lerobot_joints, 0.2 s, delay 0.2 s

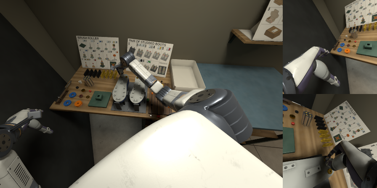R joints 32 23 -13 87 23 -76 9, 658 -286 136, 3 0 -100, 100 3 3, 3, tips 15 35 124, 16 60 125, 7 45 63, -10 43 56, -22 42 51. L joints 19 18 -10 135 12 -102 28, 497 197 253, 18 -9 -98, -98 -8 -18, 96, tips 15 12 123, 21 -106 124, 4 -106 125, -13 -107 122, -28 -104 102. Torso joints 816. Base. Head -40 54. Camera 106 -47 670, 45 -37 -81, -64 -77 0
{"right_j1.pos": 32.3, "right_j2.pos": 23.2, "right_j3.pos": -12.8, "right_j4.pos": 87.3, "right_j5.pos": 22.7, "right_j6.pos": -76.1, "right_j7.pos": 9.4, "right_grip.pos": 3, "right_thumb_x.pos": 15.5, "right_thumb_y.pos": 34.8, "right_thumb_z.pos": 124.2, "right_index_x.pos": 15.6, "right_index_y.pos": 60.4, "right_index_z.pos": 125.4, "right_middle_x.pos": 6.5, "right_middle_y.pos": 44.6, "right_middle_z.pos": 62.8, "right_ring_x.pos": -9.9, "right_ring_y.pos": 42.7, "right_ring_z.pos": 56.1, "right_little_x.pos": -22.0, "right_little_y.pos": 42.2, "right_little_z.pos": 50.7, "left_j1.pos": 19.1, "left_j2.pos": 18.0, "left_j3.pos": -10.0, "left_j4.pos": 134.8, "left_j5.pos": 12.3, "left_j6.pos": -102.4, "left_j7.pos": 27.5, "left_grip.pos": 100, "left_thumb_x.pos": 15.1, "left_thumb_y.pos": 12.0, "left_thumb_z.pos": 123.1, "left_index_x.pos": 21.1, "left_index_y.pos": -105.7, "left_index_z.pos": 124.2, "left_middle_x.pos": 4.0, "left_middle_y.pos": -106.2, "left_middle_z.pos": 125.3, "left_ring_x.pos": -12.5, "left_ring_y.pos": -106.9, "left_ring_z.pos": 121.5, "left_little_x.pos": -28.1, "left_little_y.pos": -104.4, "left_little_z.pos": 102.2, "t1.pos": 816.3, "forward.pos": 0.0, "left.pos": 0.0, "turn_left.pos": 0.0, "pan.pos": -39.5, "tilt.pos": 54.3}

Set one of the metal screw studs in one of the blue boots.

{"right_j1.pos": 35.4, "right_j2.pos": 11.8, "right_j3.pos": -14.8, "right_j4.pos": 83.3, "right_j5.pos": -11.3, "right_j6.pos": -92.0, "right_j7.pos": 51.6, "right_grip.pos": 0, "right_thumb_x.pos": 16.4, "right_thumb_y.pos": 45.8, "right_thumb_z.pos": 120.9, "right_index_x.pos": 16.9, "right_index_y.pos": 49.0, "right_index_z.pos": 121.7, "right_middle_x.pos": 6.4, "right_middle_y.pos": 44.8, "right_middle_z.pos": 63.4, "right_ring_x.pos": -10.0, "right_ring_y.pos": 42.9, "right_ring_z.pos": 56.1, "right_little_x.pos": -21.7, "right_little_y.pos": 42.2, "right_little_z.pos": 50.5, "left_j1.pos": 19.0, "left_j2.pos": 18.0, "left_j3.pos": -10.1, "left_j4.pos": 134.7, "left_j5.pos": 12.1, "left_j6.pos": -102.3, "left_j7.pos": 27.5, "left_grip.pos": 100, "left_thumb_x.pos": 15.1, "left_thumb_y.pos": 12.0, "left_thumb_z.pos": 123.1, "left_index_x.pos": 21.1, "left_index_y.pos": -105.7, "left_index_z.pos": 124.2, "left_middle_x.pos": 4.0, "left_middle_y.pos": -106.2, "left_middle_z.pos": 125.3, "left_ring_x.pos": -12.5, "left_ring_y.pos": -106.9, "left_ring_z.pos": 121.5, "left_little_x.pos": -28.1, "left_little_y.pos": -104.4, "left_little_z.pos": 102.2, "t1.pos": 817.3, "forward.pos": 0.0, "left.pos": 0.0, "turn_left.pos": 0.0, "pan.pos": -39.5, "tilt.pos": 54.3}
